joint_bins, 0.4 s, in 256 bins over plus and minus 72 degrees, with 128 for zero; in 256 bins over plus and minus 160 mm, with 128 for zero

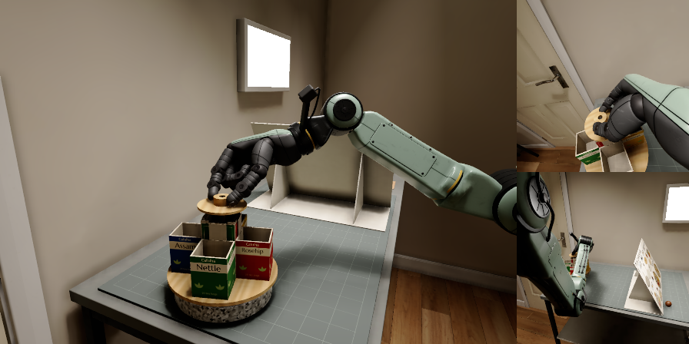R joints -34 19 102 22 -65 43, 558 479 196, -15 76 -63, 98 19 -1, 13, tips 19 33 148, 21 76 150, 8 54 76, -14 52 67. Torso joints 663. Base. Camera 123 780 375, 73 -64 -26, -66 -75 0

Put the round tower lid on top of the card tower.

128 128 126 128 129 127 0 128 128 128 128 128 128 128 128 128 128 128 128 128 128 128 128
